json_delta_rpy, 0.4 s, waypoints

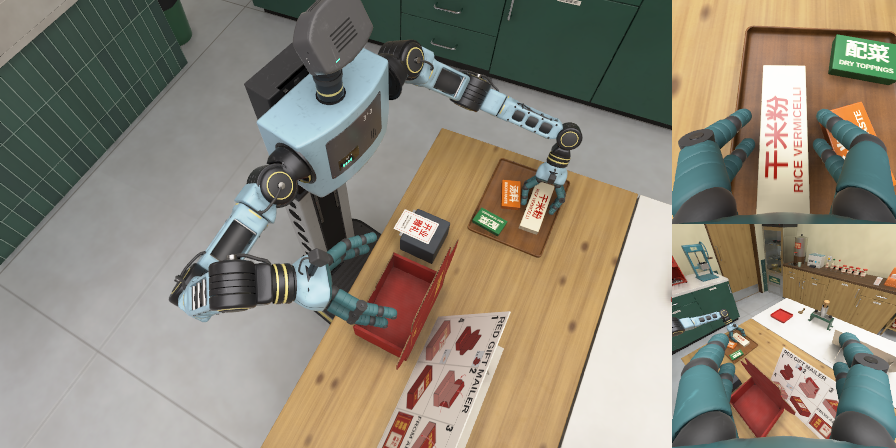R 429 -313 1405, 58 72 -38, 78 -62 2, 112, tips 19 -66 131, 19 66 131, -19 66 131, -19 -66 131. L 508 367 816, 13 -54 -83, -97 -23 0, 67, tips 19 42 131, 19 -42 131, -19 -41 131, -19 42 131. Base. Camera 619 -513 2088, -39 30 -87, 75 65 -11

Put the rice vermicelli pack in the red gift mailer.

{"right": {"position": {"x": 0.0, "y": 0.3, "z": 0.1}, "rotation": {"roll": 0.0, "pitch": -0.1, "yaw": 0.0}}, "left": {"position": {"x": 3.2, "y": -10.3, "z": -6.9}, "rotation": {"roll": -0.3, "pitch": 0.0, "yaw": 0.2}, "thumb": {"thumb_x": 0.0, "thumb_y": 0.2, "thumb_z": 0.0}, "index": {"index_x": 0.0, "index_y": -0.4, "index_z": 0.0}, "middle": {"middle_x": 0.0, "middle_y": -0.4, "middle_z": 0.0}, "ring": {"ring_x": 0.0, "ring_y": -0.6, "ring_z": -0.2}}, "base": {"forward": -0.1, "left": -0.1, "turn_left": 0.0}}
